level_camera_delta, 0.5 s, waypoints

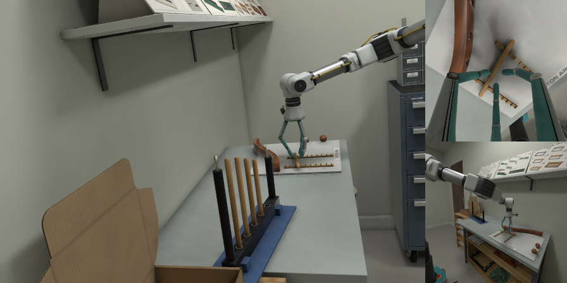R 280 509 1565, 0 100 0, 99 0 -12, 33, tips 0 -23 199, 20 11 199, -20 12 200. Base. Camera 560, -4 25 97, 99 14 0

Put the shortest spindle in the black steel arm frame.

R500521502500499500501t500500500i500500500m500500500 B500500500
